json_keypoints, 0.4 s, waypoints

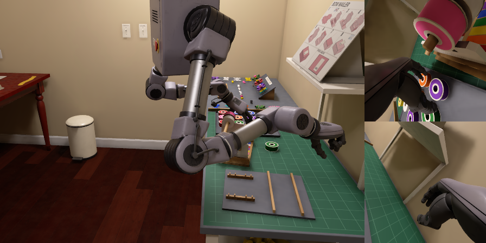R 410 -310 217, 42 0 -91, 88 25 41, 30, tips 15 24 124, 22 69 125, 5 69 126, -11 40 66, -27 38 59. L 387 330 64, 29 26 -92, -67 74 0, 73, tips 14 -3 124, 24 -91 126, 5 -91 126, -11 -40 66, -27 -38 59. Base. Camera -234 -1056 670, 20 90 -38, 98 -22 0
{"right": {"points": [358.9, -309.8, 325.7, 388.0, -315.9, 206.8, 431.4, -303.3, 227.1], "thumb": [14.7, 24.5, 124.0], "index": [22.5, 69.3, 125.4], "middle": [5.0, 68.9, 125.7], "ring": [-11.3, 40.2, 65.6], "little": [-27.1, 37.7, 59.3]}, "left": {"points": [352.8, 298.8, 174.9, 356.4, 364.6, 64.5, 418.6, 295.9, 64.4], "thumb": [14.4, -3.0, 124.4], "index": [24.5, -90.7, 125.5], "middle": [5.0, -90.7, 125.7], "ring": [-11.3, -40.4, 65.8], "little": [-27.1, -37.8, 59.0]}, "base": [0.0, 0.0, 0.000]}

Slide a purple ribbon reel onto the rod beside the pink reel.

{"right": {"points": [359.1, -310.2, 325.9, 388.1, -316.3, 207.0, 431.6, -303.7, 227.3], "thumb": [14.8, 24.1, 124.8], "index": [22.9, 68.9, 125.4], "ring": [-11.5, 40.3, 65.0], "little": [-27.3, 37.7, 59.4]}, "left": {"points": [353.0, 298.8, 149.6, 357.6, 363.1, 39.0, 417.5, 297.2, 39.0], "thumb": [15.4, -6.0, 124.4], "index": [24.5, -87.7, 125.5], "middle": [5.0, -87.7, 125.7], "ring": [-11.5, -40.4, 65.9], "little": [-27.1, -37.8, 59.1]}, "base": [-0.1, 0.1, 0.000]}
